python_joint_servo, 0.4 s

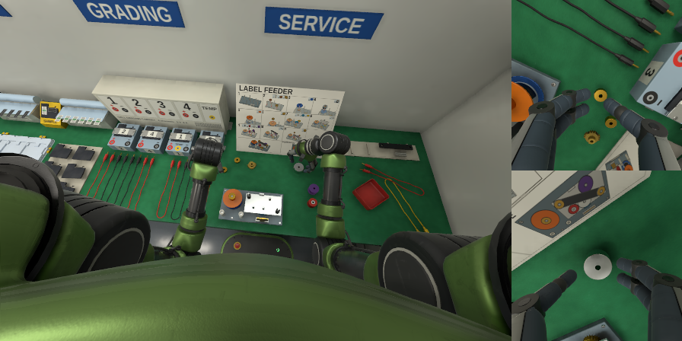R joints -1 0 114 34 -92 127, 480 -149 53, 0 0 -100, -45 -89 0, 54, tips 0 -36 145, 12 35 146, -12 35 147. L joints -10 -11 131 -20 -85 -153, 424 199 85, 0 0 -100, 93 37 0, 18, tips 0 18 145, 12 -17 147, -12 -17 147. Torso joints 602. Base. Camera 93 6 785, 42 4 -91, 10 -100 0
right.servo_j([-0.023, 0.002, 1.996, 0.602, -1.607, 2.209])
right.gripper.move(0.054)
right.move_thumb(0.000, -0.036, 0.145)
right.move_index(0.012, 0.035, 0.146)
right.move_middle(-0.012, 0.035, 0.147)
left.servo_j([-0.173, -0.189, 2.291, -0.345, -1.488, -2.670])
left.gripper.move(0.018)
left.move_thumb(0.000, 0.018, 0.145)
left.move_index(0.012, -0.017, 0.147)
left.move_middle(-0.012, -0.017, 0.147)
torso.move(0.602)
base.move(0.000, 0.000, 0.000)

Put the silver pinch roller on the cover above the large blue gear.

right.servo_j([-0.021, -0.015, 1.949, 0.602, -1.554, 2.170])
right.move_thumb(0.000, -0.035, 0.145)
right.move_index(0.012, 0.036, 0.146)
left.gripper.move(0.017)
left.move_middle(-0.012, -0.016, 0.147)
